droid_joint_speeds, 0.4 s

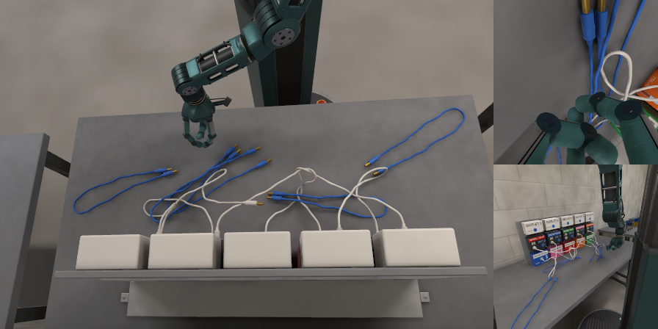R joints 105 14 61 -3 -76 -68, 52 -396 819, 48 -35 -80, 65 -47 60, 14, tips 0 29 106, 8 4 149, -7 4 149. Torso joints 835. Base. Camera 533 -398 1799, -33 8 -94, 51 85 -11

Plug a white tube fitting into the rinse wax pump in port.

[0.00, 0.00, 0.01, 0.00, 0.00, 0.00, 0.77, 0.000, 0.000, 0.000, 0.012, 0.008, -0.001, -0.012, 0.008, -0.002, 0.000, 0.000, 0.000, 0.000]
